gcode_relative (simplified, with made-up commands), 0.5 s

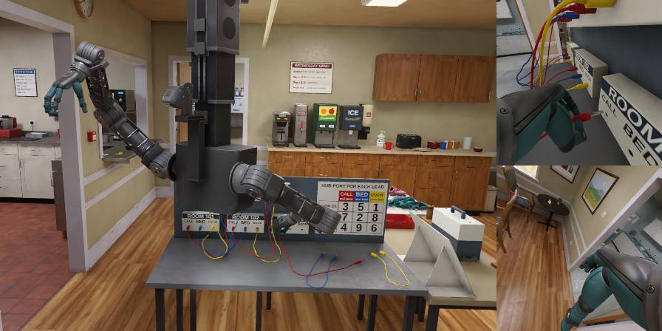R 470 -253 739, 0 0 -100, 100 0 0, 96, tips 15 -12 123, 21 106 124, 4 106 125, -13 107 122. L -447 90 84, -41 -26 -87, -54 84 0, 2, tips 17 -36 106, 18 -60 108, 7 -45 62, -10 -43 55. Base. Camera 1198 952 812, -82 -53 -19, -55 84 3

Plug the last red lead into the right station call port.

T2 G91 G1 X-8.4 Y-0.8 Z-8.1 A0.0 B0.0 C1.1 S0.0
